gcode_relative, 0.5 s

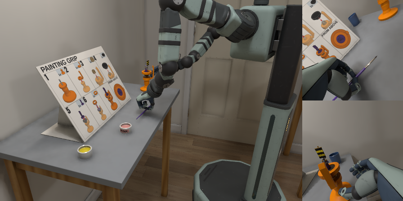R 522 159 879, 18 88 -44, 98 -21 -2, 46, tips 13 10 105, 17 68 106, 3 68 105, -11 69 102. L 344 445 815, 3 -17 -99, -98 -21 0, 0, tips 15 -31 91, 16 -44 92, 6 -38 53, -9 -36 47. Base. Camera -244 1151 1258, 57 -72 -40, -78 -62 0

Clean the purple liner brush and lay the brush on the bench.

T1 G91 G1 X0.0 Y0.0 Z0.0 A0.0 B0.0 C0.0 S45.9
T2 G91 G1 X0.4 Y-1.2 Z-0.3
